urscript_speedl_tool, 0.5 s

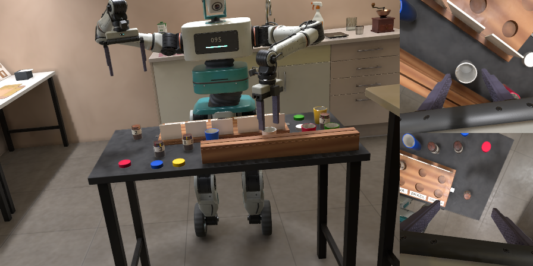R -334 322 1625, 0 100 0, -98 0 -18, 128. L 217 550 1446, 0 100 0, 75 0 66, 76. Base. Camera 642, -4 36 93, 99 10 0

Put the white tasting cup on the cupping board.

speedl(in_tool([0.000, 0.000, 0.000, 0.00, 0.00, 0.00]), a=5) # right
rq_move(0) # right
speedl(in_tool([0.003, -0.001, 0.069, 0.00, 0.00, 0.00]), a=5) # left
rq_move(104) # left
set_base([0.000, 0.000, 0.000])
